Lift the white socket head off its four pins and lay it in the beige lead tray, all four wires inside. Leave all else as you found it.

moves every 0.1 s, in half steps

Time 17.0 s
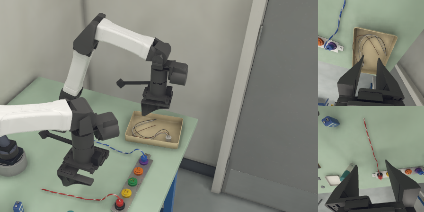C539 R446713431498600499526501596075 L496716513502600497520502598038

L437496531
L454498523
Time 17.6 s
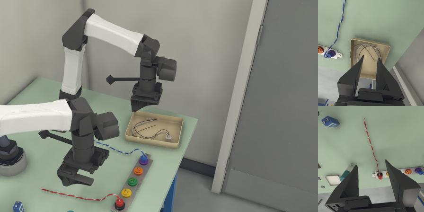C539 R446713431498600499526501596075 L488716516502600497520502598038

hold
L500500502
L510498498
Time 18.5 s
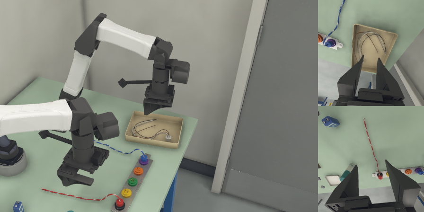C539 R446713431498600499526501596075 L502716511502600497518502598038

L598524446500494502500
L587532455500494502500
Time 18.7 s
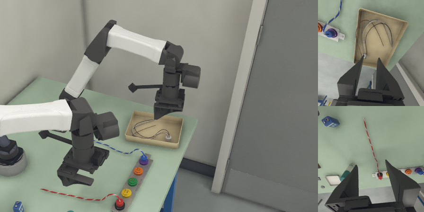C539 R446713431498600499527501596075 L510717506503600497516503599038

L573536466500494502500
L551534478500494502500
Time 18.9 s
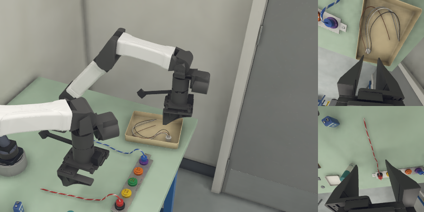C539 R446713431498600499526501596075 L517720503503600497515503599038

L530528486
L513520493
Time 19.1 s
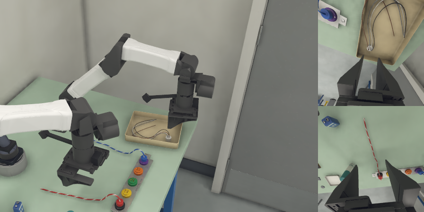C539 R446713431498600499526501596075 L521723502503600497513503599038

hold
hold
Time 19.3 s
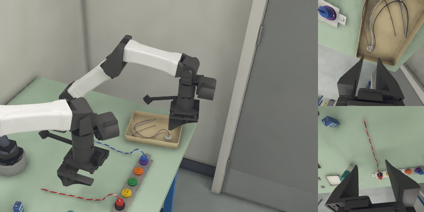C539 R446713431498600499526501596075 L521724502503600497513503599038

hold
L497514496
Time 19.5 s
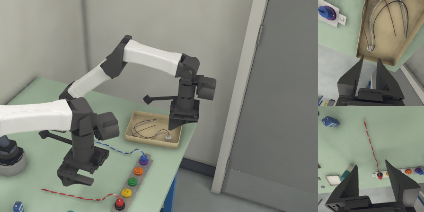C539 R446713431498600499526501596075 L521724501503600497513503599038

L493526495
L489542496
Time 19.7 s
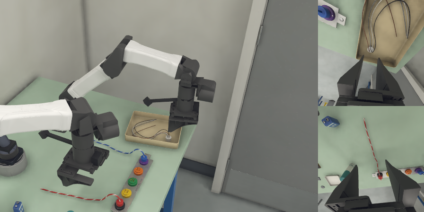C539 R446713431498600499526501596075 L521726501502600497513503599038

L489548498
L494546499
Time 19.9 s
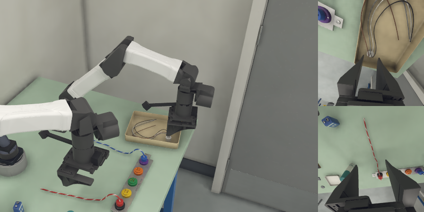C539 R446713431498600499526501596075 L520731501501600497513503599038

L498540498
L500534498
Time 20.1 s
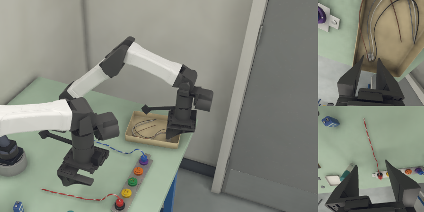C539 R446713431498600499526501596075 L520735501501600497513503599038

L500524498
L500514498
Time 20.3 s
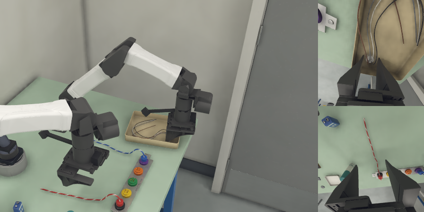C539 R446713431498600499526501596075 L520738501501600497513503599038

hold
hold
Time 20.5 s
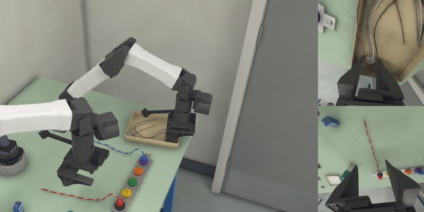C539 R446713431498600499526501596075 L520738501501600497513503599038

hold
L502496498500498498477
hold
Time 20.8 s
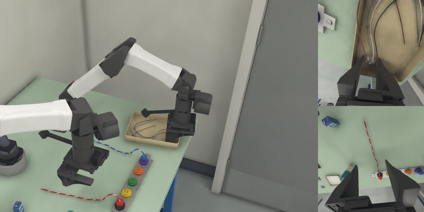C539 R446713431498600499526501596075 L520738501501600497512503599029

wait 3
L502496498500500498492
hold
hold
L504488501500502498500
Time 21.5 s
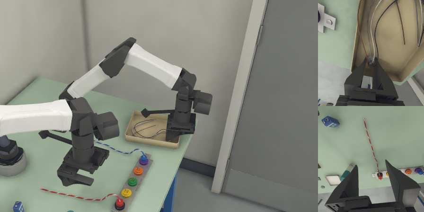C539 R446713431498600499526501596075 L520738501501600497512502599021

L507482505500504498500
L512478512500508498500
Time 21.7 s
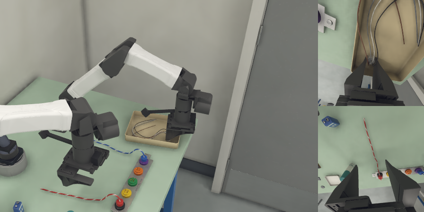C539 R446713431498600499526501596075 L520737502501600497513502599021

L519482523500510498500
L521496533500512498500
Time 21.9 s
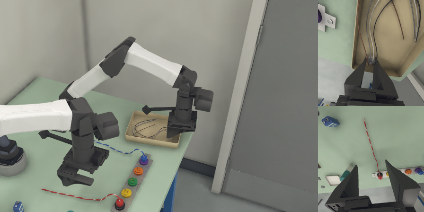C539 R446713431498600499526501596075 L521735503502600497516503599021

L517512535500512500500
L512520528500510502500
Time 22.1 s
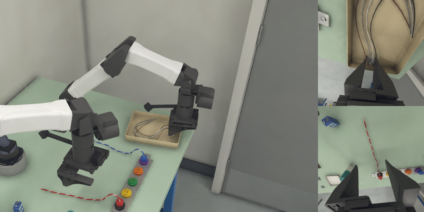C539 R446713431498600499526501596075 L523736506502600497520502598021

L509520517
L507514507498504500500
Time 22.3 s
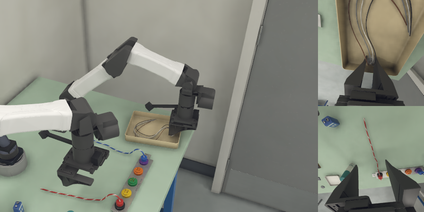C539 R446713431498600499526501596075 L523738508502600497522502598021

L505508503
L502506502
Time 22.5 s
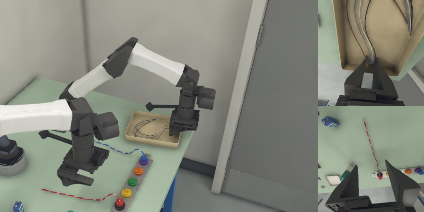C539 R446713431498600499526501596075 L524738508502600497522503597021

hold
hold
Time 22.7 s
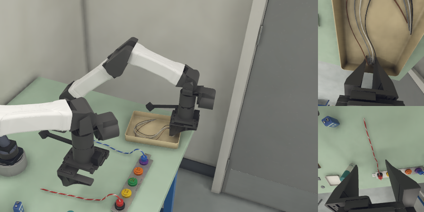C539 R446713431498600499526501596075 L524738508502600497522503597021

L500502502500500500517
L500500502
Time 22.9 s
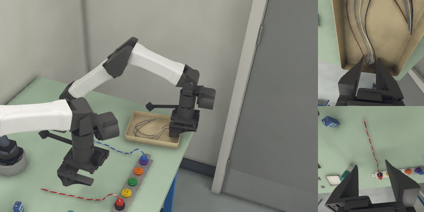C539 R446713431498600499526501596075 L524738508502600497523503597038

L500500502
L498496500
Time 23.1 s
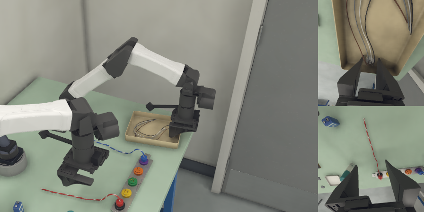C539 R446713431498600499526501596075 L524738508502600497523503597038

L499486504
L499472504
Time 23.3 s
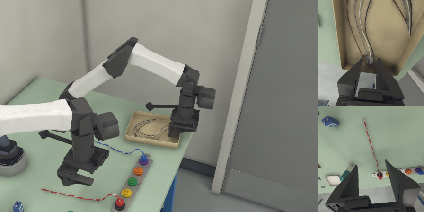C539 R446713431498600499526501596075 L523737508501600497522503597038

L500448502
L500426502
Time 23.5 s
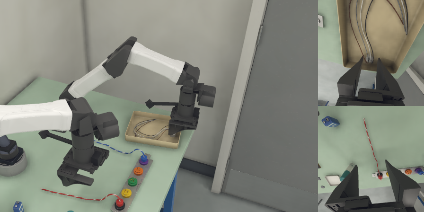C539 R446713431498600499526501596075 L523733508501600497522503597038

L485408505500498498500
L461404510
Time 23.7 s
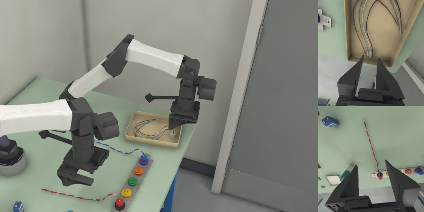C539 R446713431498600499526501596075 L522726509501600497522503597038

L428418516
L405440524502496498500
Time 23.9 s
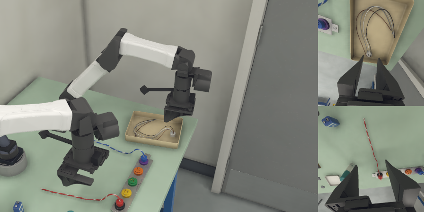C539 R446713431498600499527501596075 L516719510502600497522503597038

L386464530
L382480533
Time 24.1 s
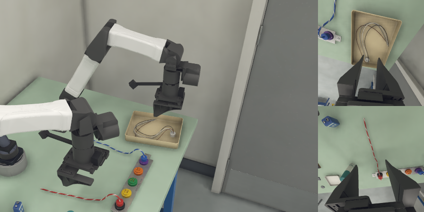C539 R446713431498600499526501596075 L506716512502600497521502598038

L390494531
L403500527500498500500
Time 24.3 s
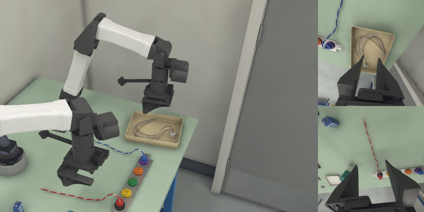C539 R446713431498600499526501596075 L496715515502600497521502598038

L427502520
L450500514
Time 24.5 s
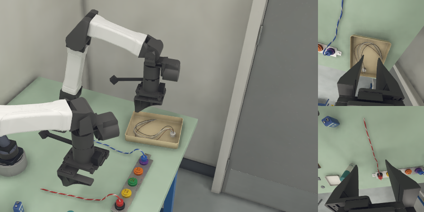C539 R446713431498600499526501596075 L490716516502600497520502598038

L473500509
hold
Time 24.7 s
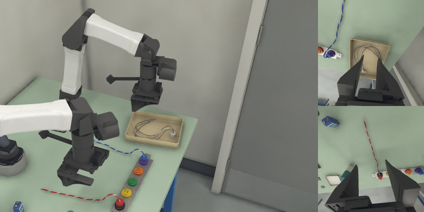C539 R446713431498600499526501596075 L488716517502600497520502598038

hold
hold
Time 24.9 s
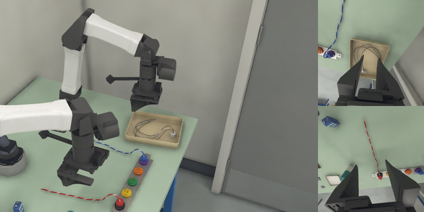C539 R446713431498600499526501596075 L488716517502600497520502598038

hold
hold
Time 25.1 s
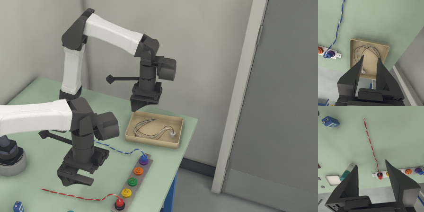C539 R446713431498600499526501596075 L488716517502600497520502598038

hold
hold
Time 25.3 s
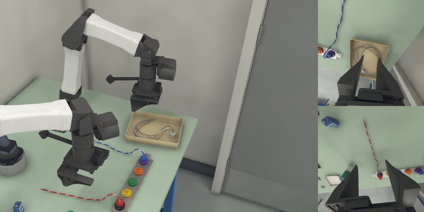C539 R446713431498600499526501596075 L488716517502600497520502598038

hold
hold
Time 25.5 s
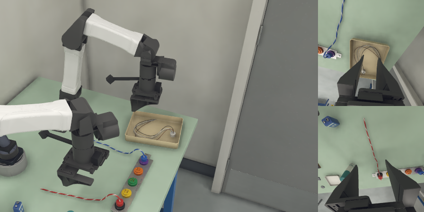C539 R446713431498600499526501596075 L488716517502600497520502598038

done
